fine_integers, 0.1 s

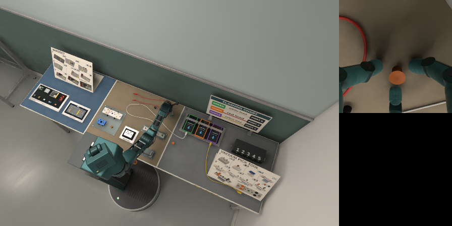R 149 595 18, 0 0 -100, 21 -98 0, 41, tips 0 -29 152, 25 14 152, -25 14 153. Base. Camera 528 -122 1848, -18 36 -91, 92 38 -3
14882,59526,1830,-31232,-3388,21,4143,0,-2919,15206,2502,1444,15204,-2509,1449,15260,0,0,0

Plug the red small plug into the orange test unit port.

14881,59544,2163,-31232,-3388,21,4177,0,-2862,15203,2569,1485,15204,-2436,1421,15255,-1,0,0
